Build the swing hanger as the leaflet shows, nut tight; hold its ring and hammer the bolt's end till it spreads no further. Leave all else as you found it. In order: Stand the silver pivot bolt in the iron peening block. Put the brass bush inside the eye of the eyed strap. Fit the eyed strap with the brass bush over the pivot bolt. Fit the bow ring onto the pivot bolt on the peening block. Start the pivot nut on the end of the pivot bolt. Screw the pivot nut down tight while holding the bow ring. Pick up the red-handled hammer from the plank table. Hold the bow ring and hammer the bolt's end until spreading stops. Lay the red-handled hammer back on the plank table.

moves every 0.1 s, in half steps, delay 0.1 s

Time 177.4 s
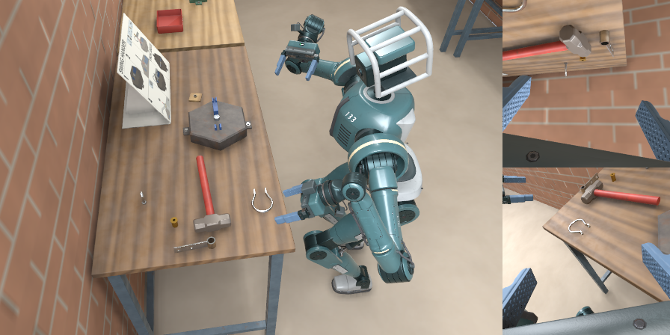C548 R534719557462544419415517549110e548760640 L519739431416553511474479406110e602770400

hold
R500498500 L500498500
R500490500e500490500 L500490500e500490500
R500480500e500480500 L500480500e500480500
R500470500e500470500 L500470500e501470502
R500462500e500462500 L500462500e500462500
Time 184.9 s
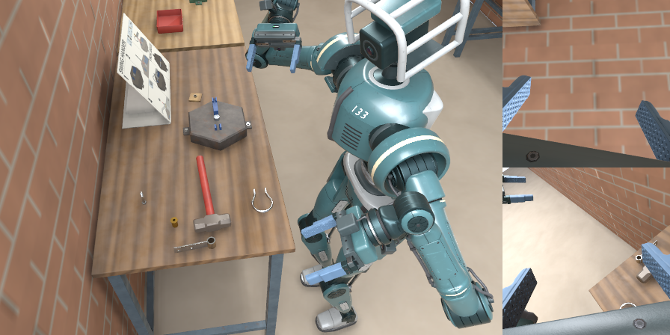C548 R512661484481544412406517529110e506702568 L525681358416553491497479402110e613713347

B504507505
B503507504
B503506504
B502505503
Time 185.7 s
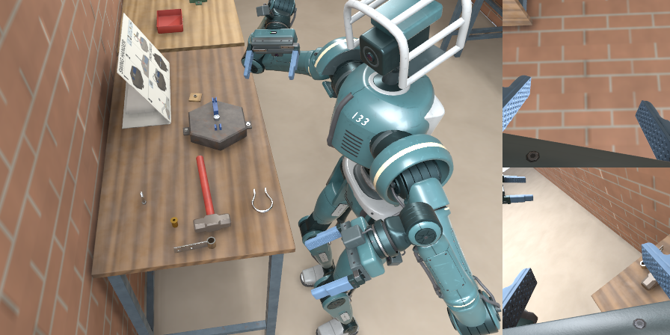C548 R510661477483544412405517527110e503702560 L526681351416553490499479402110e614713342

hold
B500501500
hold
hold
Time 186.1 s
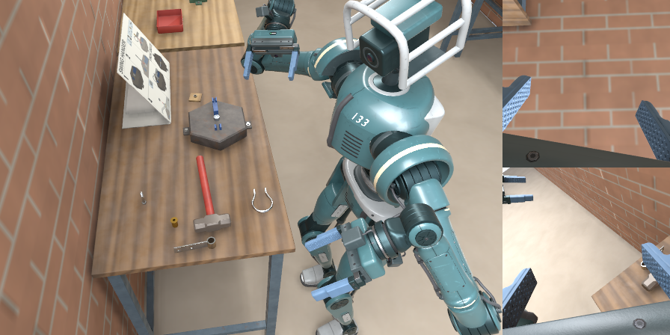C548 R510661476483544412405517527110e502702559 L526681350416553489499479402110e615713341

hold
hold
hold
hold
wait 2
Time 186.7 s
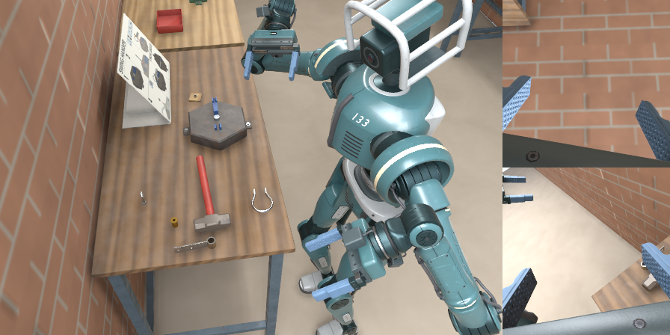C548 R510661476483544412405517527110e502702559 L527681350416553489499479402110e615713341

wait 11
R479520497505506497460
R455544495509512492460
R432566493513516490460
R415582492516522488460
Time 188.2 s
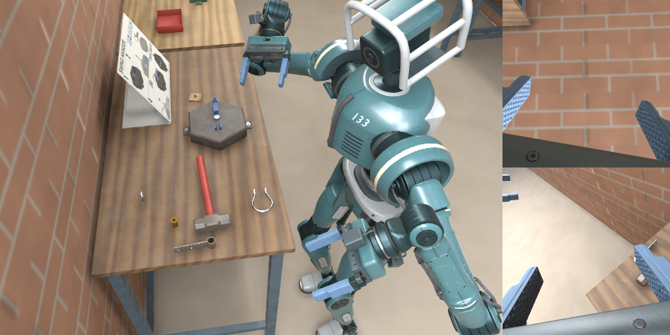C548 R503668475480549415408520533091e504705560 L527681350416553489499479402110e615713341

R408588489518526487460
R407590490519526488460
R405590491519526488467
R405590491517528489500
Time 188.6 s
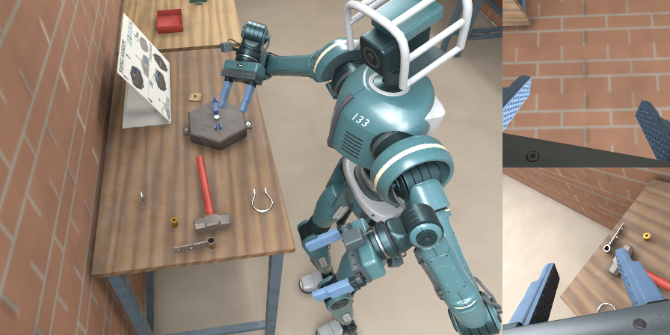C548 R483687473471562427418522552055e507711561 L527681350416553489499479402110e615713341

R407588490515530490500e495524473
R407588490515530490500
R407588490515530490500
R405588491515530493500
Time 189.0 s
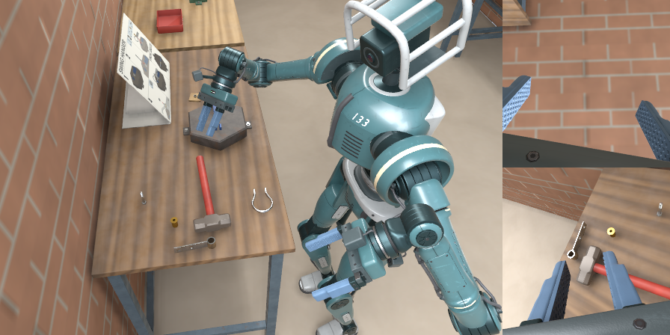C548 R462707470462573443433521571036e506715556 L527681350416553489499479402110e615713341

R406586493515530493500
R408586492515532493500
R407586490514532496500
R407586490513532499500
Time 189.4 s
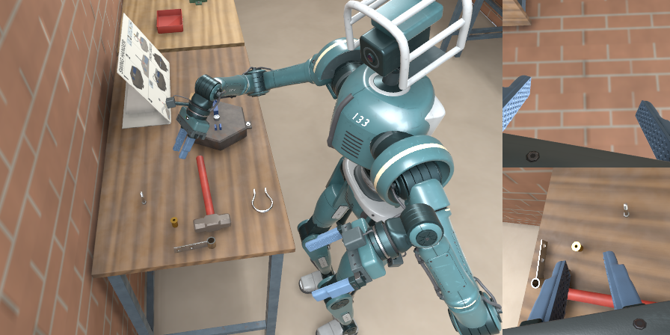C548 R442726468456581461452516586036e503718547 L527681350416553489499479402110e615713341

R405584491513532499500
R408582492513530499500
R412580491512530500500
R418578490510530501500e478478419
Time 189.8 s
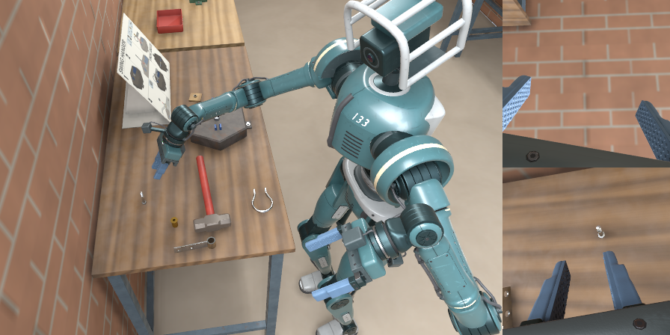C548 R421745466451585480474507596036e499719532 L527681350416553489499479402110e615713341

R438570491509526504500e481470436
R463560497508520505500e488480454
R484536501504512502500
hold
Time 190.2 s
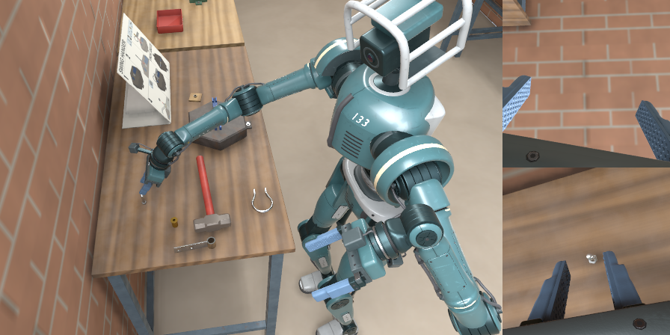C548 R410760465448585495491500600036e495714518 L527681350416553489499479402110e615713341

hold
hold
R487528501500506500500e497492480
R475556501500510500500e499488456
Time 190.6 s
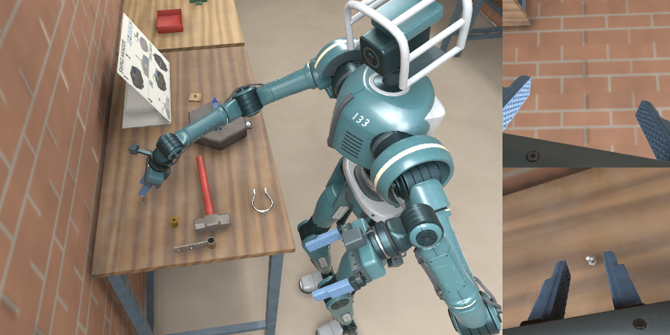C548 R409761465447585496492500600036e495714517 L527681350416553489499479402110e615713341

R481560500
R494548499500502500500
R500530500
hold
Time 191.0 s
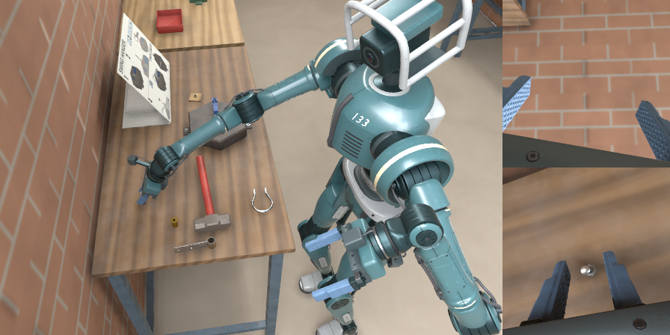C548 R406772465448585498497500600036e496713508 L527681350416553489499479402110e615713341

R500500500
R500500500500500500464
hold
hold
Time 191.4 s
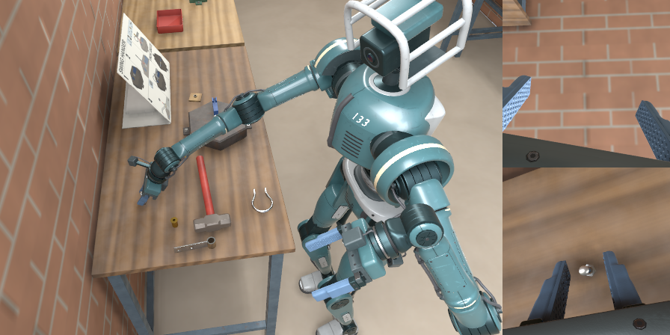C548 R406773465447585498497500600032e496714508 L527681350416553489499479402110e615713341

hold
hold
hold
hold
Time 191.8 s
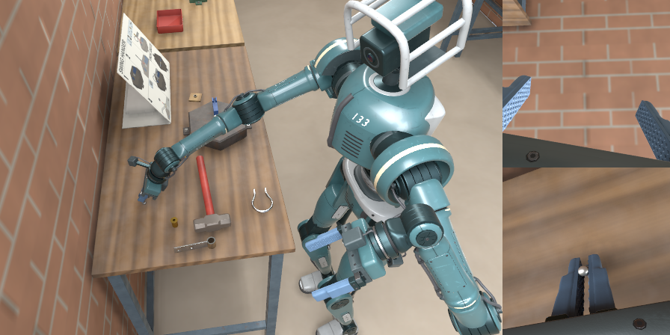C548 R406773465447585498497500600007e496713508 L527681350416553489499479402110e615713341

hold
R500468500500502500500 L486526508501500497460
R498434501 L470556516501502494460
R498406501500502500500 L455580523503504493460
R500390504500504500500 L448596526503504493460
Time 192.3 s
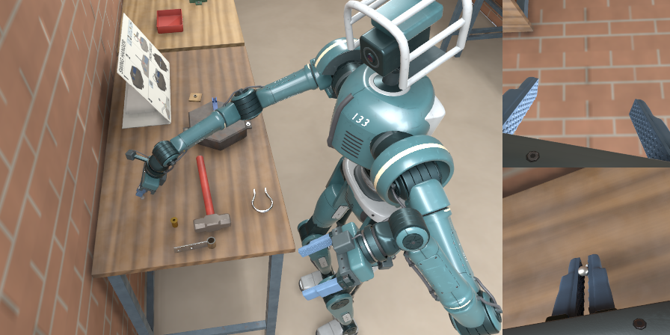C548 R406764465447585499498500600007e495712511 L522689353417556491497480402091e616714342

R510388515500504500500 L445604529502504492460
R523402533500504500500 L443604533504504491466e501480490
R542444561500504500500 L442594539504502491500
R557482580499504498500 L442586543504502491500
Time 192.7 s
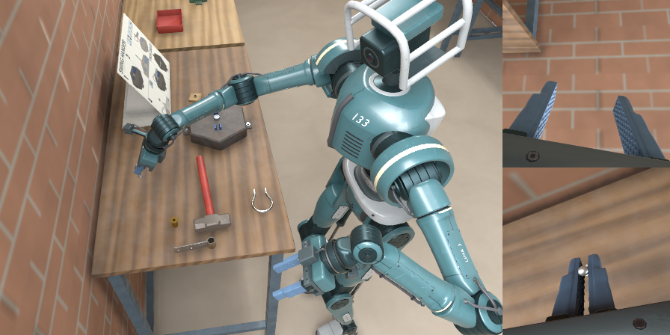C548 R409741470446584500500500600007e492705521 L509712359421561495493483402055e617714342

R548504566 L454562536503504493500
R534506543 L471536525e466440476
R524506527502502499500 L478522518501502497500e474438476
R521506527 L480520517e467458485
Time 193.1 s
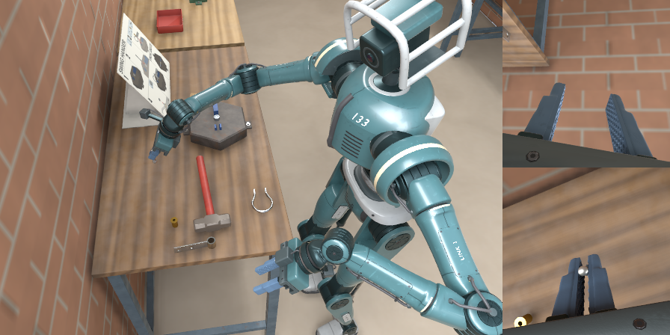C548 R419741483447585501502500600007e495708539 L501724366424565497491485402044e610701335

R520506528 L480520517501500497500e467512497
R521506530 L480522517502500496500
R525506532500502500500 L476526522
R542506556 L458536545503502493500
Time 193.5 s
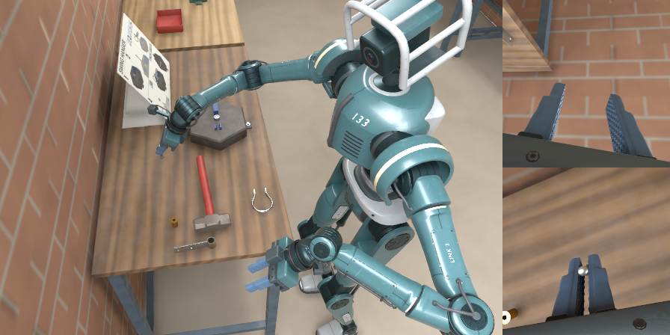C548 R423742489447585502503500600007e498710546 L496729370425567498490486401044e603701334

R561510582500502500500 L438546571504504491500
R569512596499504498500 L427542590504504491500
R570512598499504498500 L429536594502504492500
R572512597 L429530594502504492500
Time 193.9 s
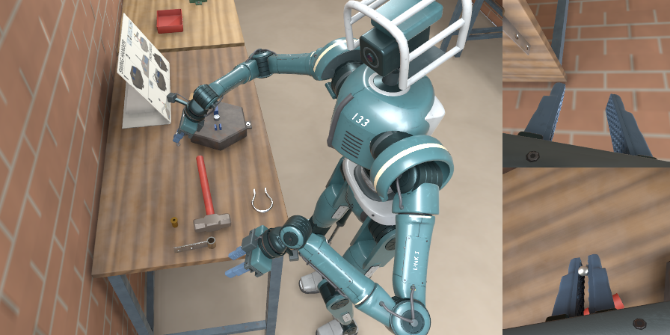C548 R436744507447585503505500600007e508710563 L482738386430571501487489401044e582723344

R574512596500502500500 L429528594504504491500
R571512595500504500500 L429528594504502491500
R571510595 L430530593504502491500
R571512595501502497500 L430530593505504492500
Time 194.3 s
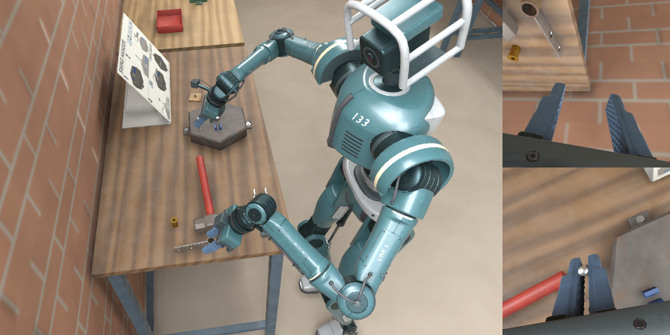C548 R452747529447585504508500600007e526702583 L466744407435576504484492402044e559732360

R570512593501502497500 L429528591505504492500
R567510588500504500500 L429528591504504491500
R560508578 L430530593504504491500e428468570
R543506558 L431534590505502492500e432458566
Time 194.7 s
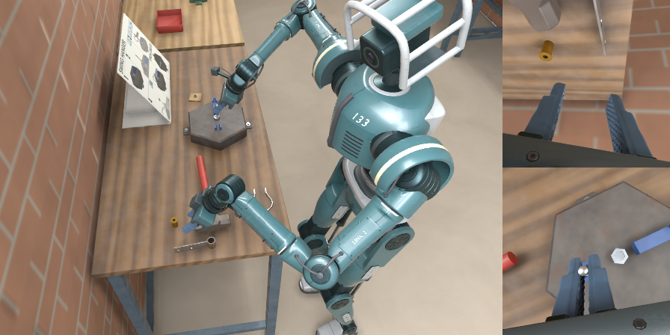C548 R467750549447585505510500599007e545680595 L450751427441580508480495402044e541732378

R528504537 L434536583505502492500e442456569
R513504518 L455546556505502492500e463470551
R504502507 L477548528504502495500e486490530
L491534508e498502513
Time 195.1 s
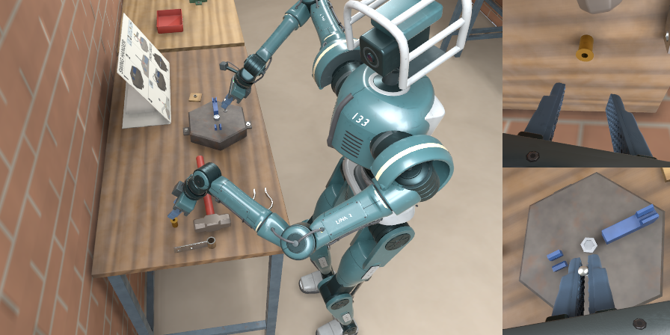C548 R472751556447585505510500599007e552669595 L438759442446584510478498402044e529723392

hold
hold
hold
hold
hold
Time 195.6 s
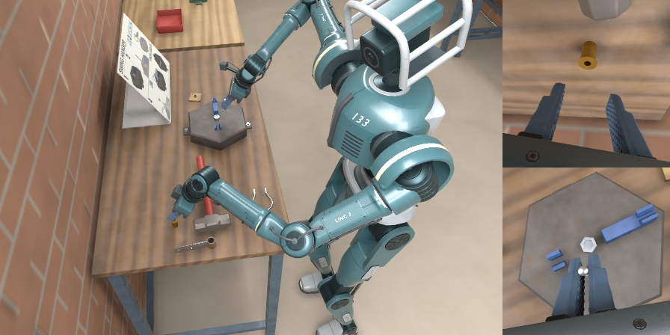C548 R472751556447585505510500599007e552669595 L437762443446584512478499402044e528723394

R480506503500502500500
R464514506500504500500
R460520508498504501500
R466518509
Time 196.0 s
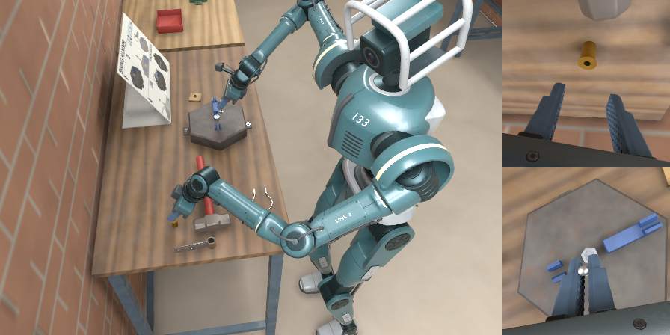C548 R467753557447585506512500599007e550673595 L437762443446584512478500402044e528723394

R480516505 L500500500
R494518501
R498512501
hold
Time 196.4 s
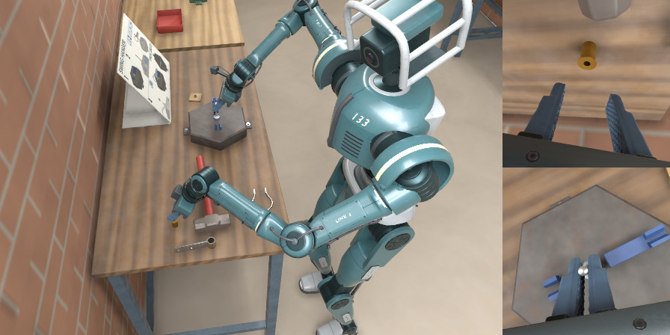C548 R463757558447585506513501599007e547677595 L437762443446584512478500402044e528723394

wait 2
R500502500
R500504500
R500506500
R500506500
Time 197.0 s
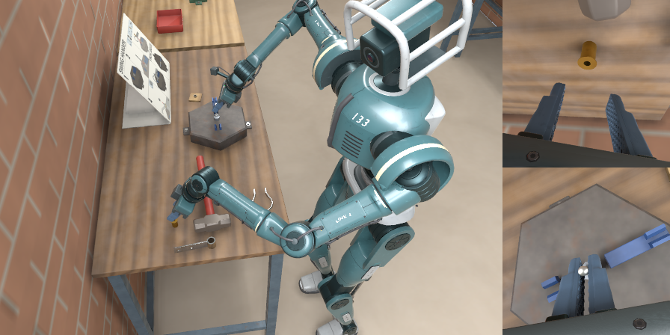C548 R463757558447585506513501599007e547678595 L437762443446584512478500402044e528723394

hold
hold
hold
L492528505
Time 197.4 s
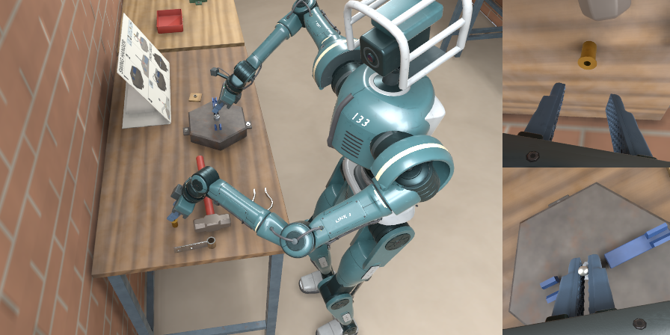C548 R463758558447585506513501599007e546678595 L437762443446584512478500402044e528723394

L485556510
R500500500 L489560509
L495546503
L498524501
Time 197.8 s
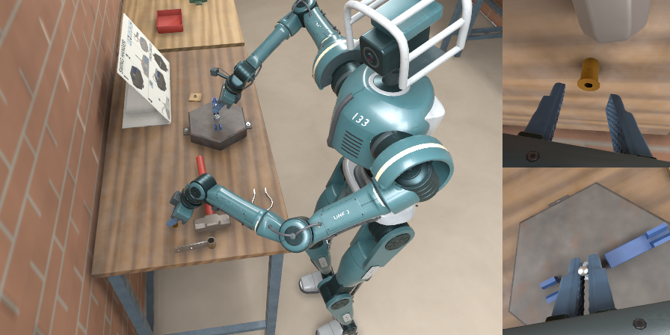C548 R463758558447585506513501599007e546678595 L435773444447584512478500402044e528724398

L500508500
hold
L502500499502500499460
L502500499500500500460
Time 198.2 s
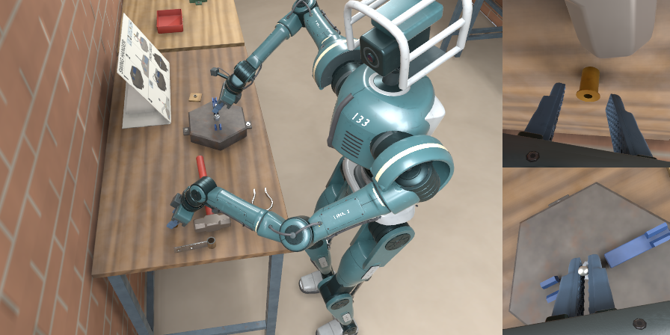C548 R463758558447585506513501599007e546678595 L435775445446584512478500402044e529725399

L500500500500500500460
L500500500500500500465
hold
hold
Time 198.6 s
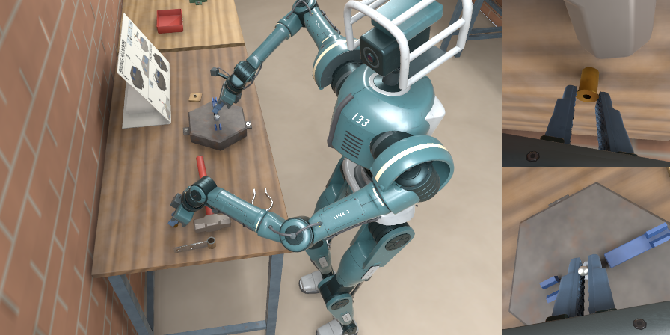C548 R463758558447585506513501599007e546678595 L435775444446584512478500402021e529725399

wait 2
L500470500500498500500
L502440499
L510416494500496500500
L524412485500494500500
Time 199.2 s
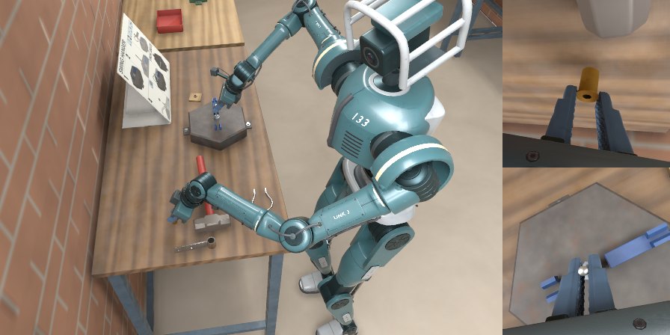C548 R463758558447585506513501599007e546678595 L435768444446584511479500402021e528723397

L554444469500494500500
L583484455
L593510449502496499500
L595518448502494499500
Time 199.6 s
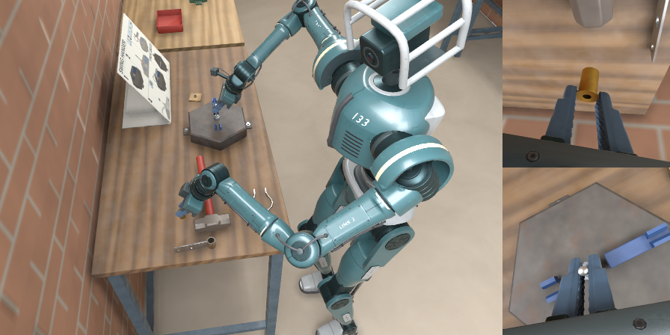C548 R463758558447585506513501599007e546678595 L447756438446583509482500402021e532725385

L591522450499496498500
L586520453499496498500
L568516465
L546512476
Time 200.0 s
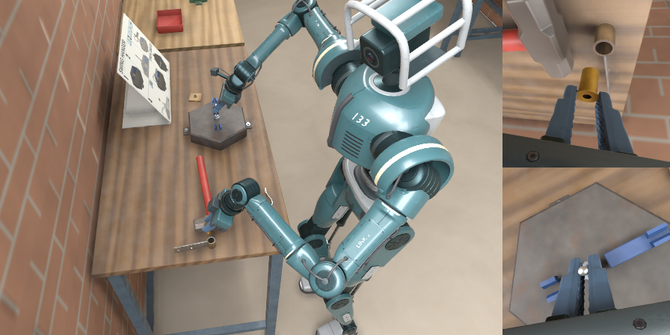C548 R463758558447585506513501599007e546678595 L464759429446584508485500401021e547731370

L523508488
hold
hold
L479512504
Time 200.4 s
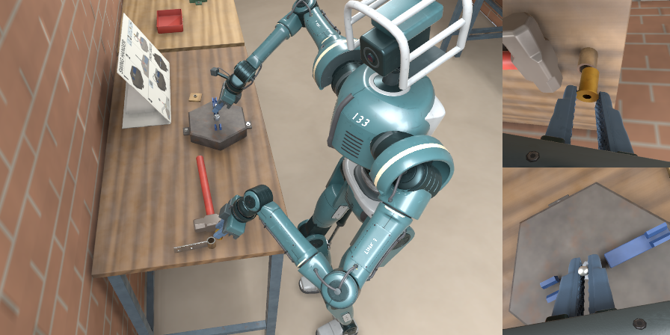C548 R463758558447585506513501599007e546678595 L473761424446584507486500401021e552732366

L460522508
L465524508
L482522504
L494514501
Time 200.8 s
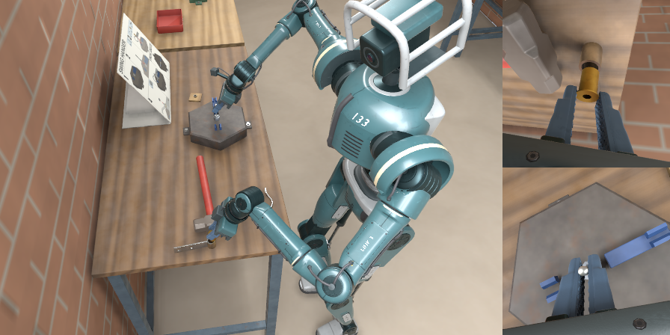C548 R463758558447585506513501599007e546678595 L467765425446584507486500401021e549732369

hold
hold
L500504500
L499510498502500499500
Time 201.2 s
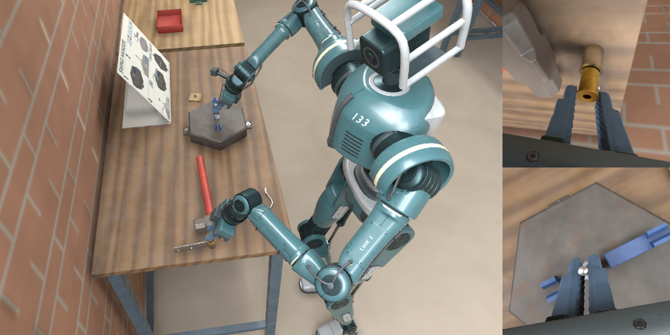C548 R463758558447585506513501599007e546678595 L466767426446584508486500401021e549733370

hold
hold
hold
R500500500500500500523 L500508500
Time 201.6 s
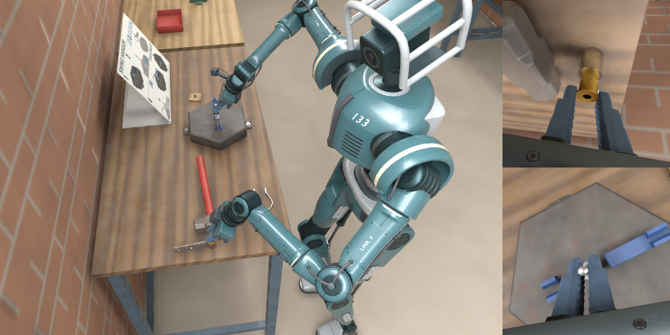C548 R463758558447585506513501599007e546678595 L466768425446584508486501401021e549733370

L500518500
L501522502
L501522502500500500515
L500514500
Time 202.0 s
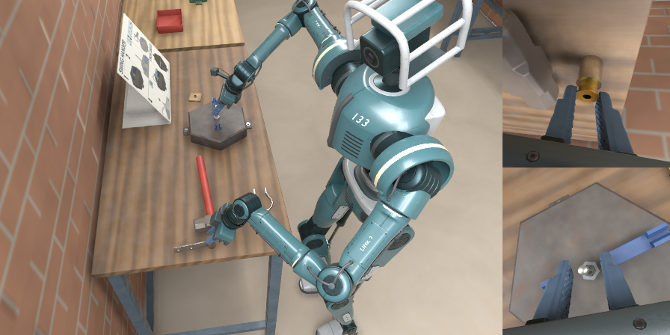C548 R463758558447585506513501599030e546678595 L466772426446584508486501401021e550734370

hold
hold
R503496501 L502494499
R509470499 L506468499
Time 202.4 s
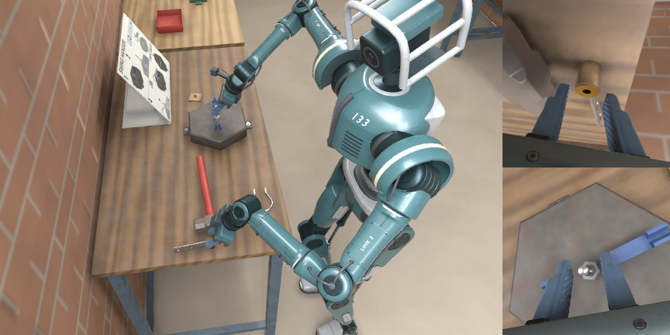C548 R463758558447585506513501599030e546678595 L466773425446584508486501401036e550734370

R516444495502498499492 L512440493500498500488
R514438482506488494500 L529428470501492494500
R507448465514472489500 L544424446503484486500
R494466445523452481500 L555426433504478483500
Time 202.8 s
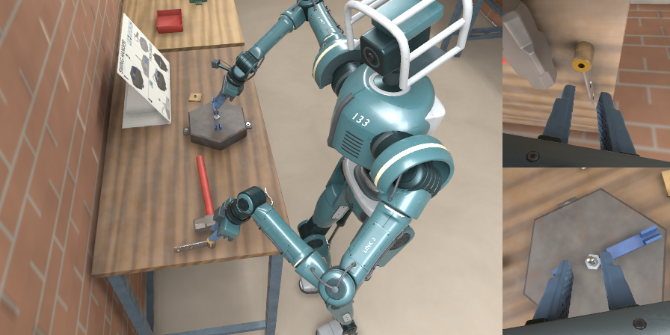C548 R466747555449586505506497600030e549673595 L471760421448585507491502400024e550731367

R483482428529436475500 L561428424503476482500
R482494422531428474500 L565436419502476480500e526476455
R481500420528424473500 L571446413502474480500e535472450
R483508419524422474500e416578449 L578462409501472483500e549454434
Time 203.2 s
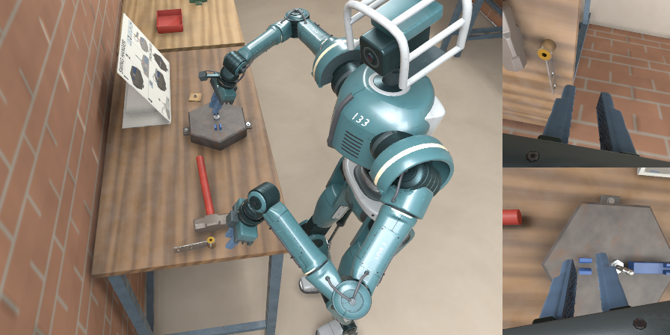C548 R463743539463593503456480587022e539688592 L485745405459591501509504400024e555725357

R483514419522422475500 L580472405501474483500e562444429
R484516421517422475500 L580478405500474481500e572434430
R483518419513420475500 L578480409499474484500
R481518420510418478500 L562484429499480487500
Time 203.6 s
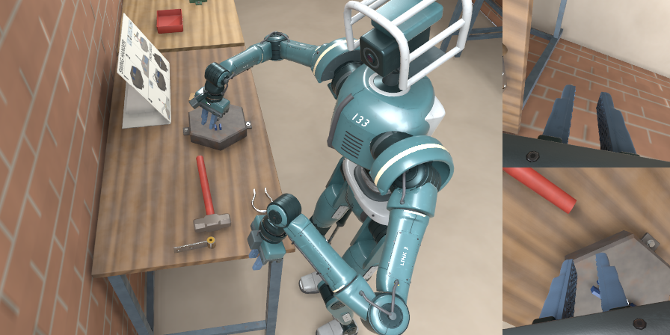C548 R459746521481598500411483543022e521703579 L502739384471596494529502404024e568714342

R484518421505418478500 L543490452499486491500
R484516421501418478500 L522494475
R483516419498418478500 L507498493499498498500
R483516419495418480500
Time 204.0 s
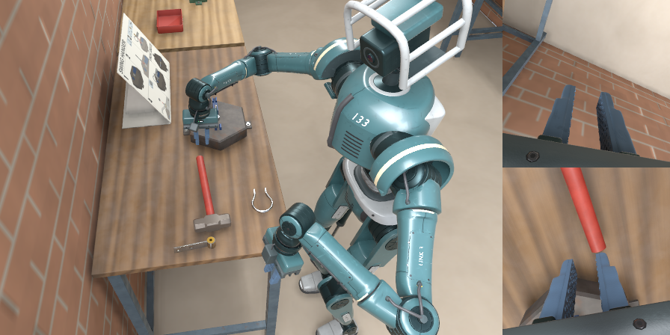C548 R456749503499600497402499482022e507708563 L510737376477597491537501407024e579707336

R484518421490418480500
R484524425487418480500
R485530427484418482500
R487540433481420484500
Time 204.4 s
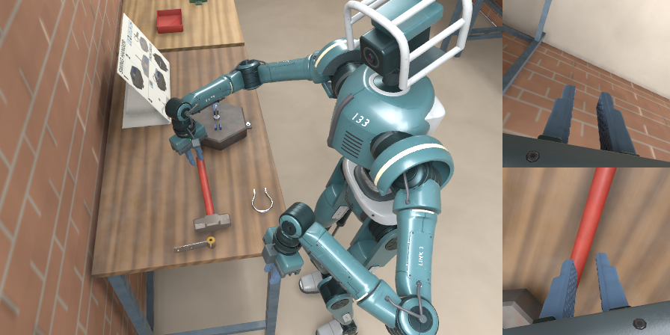C548 R452754486518598495432509427022e497708544 L510737376477597491537500407024e578707336

R489544441478426483500
R490538454480442487500
R494528468485458491500
R496516486491478496500
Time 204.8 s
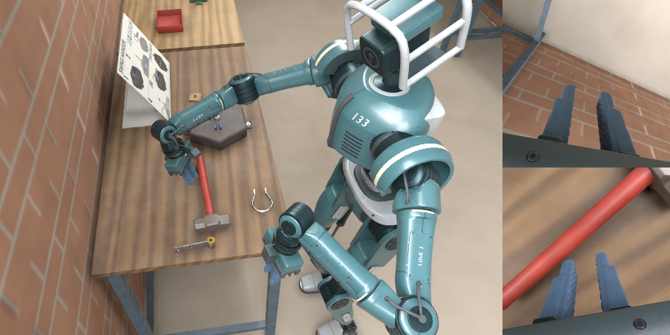C548 R450762474532594493476501403022e493708525 L510737376477597491537500407024e578707336

hold
L500500500
hold
R500500500
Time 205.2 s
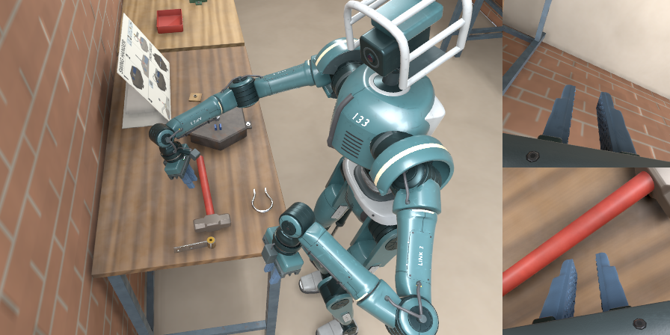C548 R450763473533594492482498402022e493708521 L510737376477597491537500407024e578707336

hold
B500500504
B499498515
B499496531
B499495546
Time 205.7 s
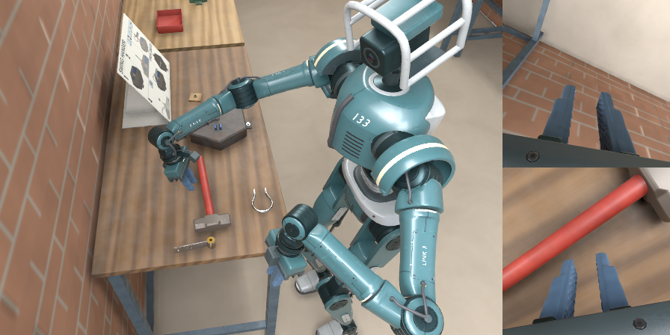C548 R450763469533594493485498401022e492708520 L513737374477597490540500408024e581707336

B498493557
B498492565
B498492567
B498493565
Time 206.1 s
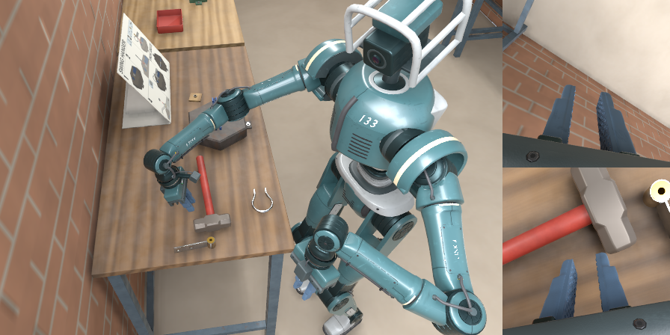C548 R452763446534594499503498400022e484708505 L531737364479597486556500417024e603707339

B498493559
B499494549
B499496536
B499498520
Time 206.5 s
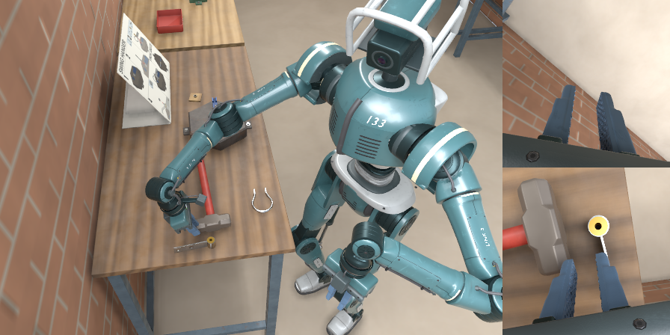C548 R457763426534594505520498402022e479708488 L549737359482597483569500428024e626707347

hold
L500500500
hold
hold
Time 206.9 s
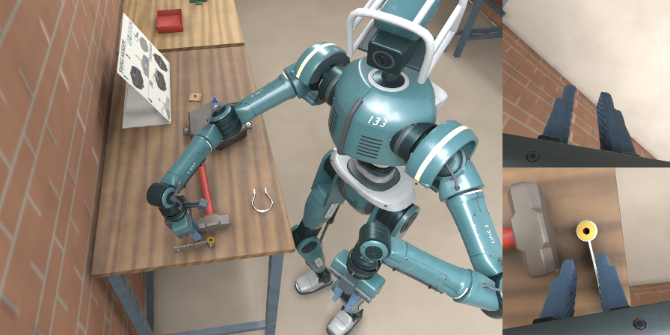C548 R458763424533594506522498402022e479708485 L551737358482597483570500429024e630707349

hold
R502522496500498500500
R502542492501496502500
R502548492
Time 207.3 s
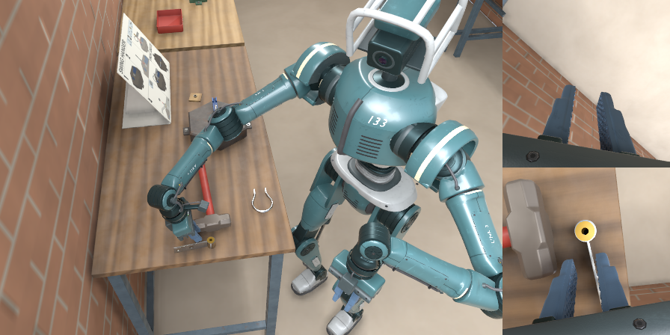C548 R458767423533594506523498403022e479708484 L552737358482597483570500429024e630707349

R501542494
R502538499
R500534500500500500478
R500520500
